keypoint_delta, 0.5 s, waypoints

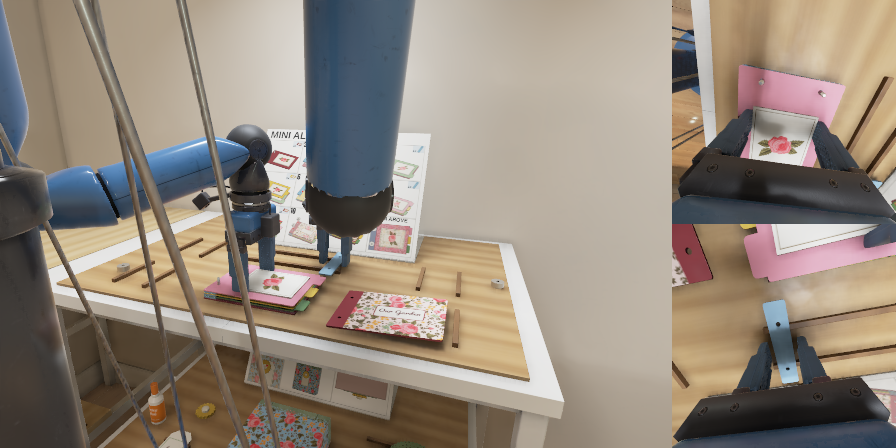R 1 289 736, 0 100 0, -95 0 31, 38. L -142 281 631, 0 100 0, 30 0 95, 84. Base. Camera 316, 0 28 96, 100 -1 0

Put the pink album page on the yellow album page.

R500500499464500512536500488 L500500500503500509497500490
